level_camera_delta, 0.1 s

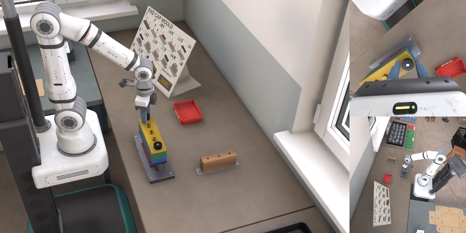R -119 1124 1324, 0 100 0, 21 0 98, 41. Base. Camera 2015, 0 65 76, 100 0 0

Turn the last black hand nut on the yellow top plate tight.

R500499500500500500460 B500500500
